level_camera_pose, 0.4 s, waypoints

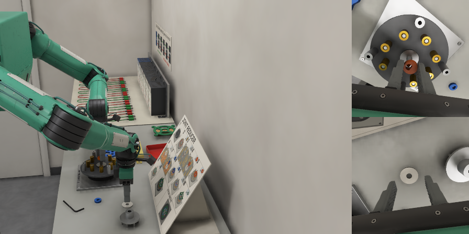R -167 793 1243, -1 100 0, 9 0 -100, 53. L -297 747 1451, 0 100 0, 59 0 -81, 25. Base. Camera 843, 0 37 93, 100 -1 0
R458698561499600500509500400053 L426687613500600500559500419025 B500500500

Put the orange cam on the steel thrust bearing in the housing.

L426688613500600500559500419000
